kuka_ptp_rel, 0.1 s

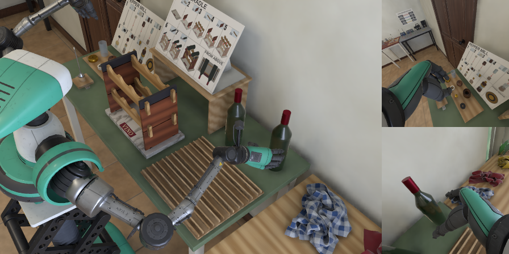R joints 53 63 -40 91 35 -48 109, 679 -399 1044, 70 42 -58, 51 -86 0, 96, tips 15 -12 123, 21 106 124, 4 106 125, -13 107 122, -28 104 102. L joints 150 76 -115 100 60 -101 98, 490 508 1237, 40 2 -91, -13 -99 -8, 20, tips 15 -29 124, 21 -65 126, 4 -64 125, -13 -65 122, -27 -67 110. Torso joints 263. Base. Camera -84 -983 2087, 42 57 -71, 80 -60 0

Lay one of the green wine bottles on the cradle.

R: PTP_REL {A1 1.25, A2 -1.79, A3 -1.05, A4 -3.80, A5 0.17, A6 1.91, A7 -1.53}
L: PTP_REL {A1 0.24, A2 -0.09, A3 0.17, A4 -0.19, A5 0.08, A6 -0.17, A7 -0.24}
L: GRIP(20.5)
SET_torso({t1 -2.1})
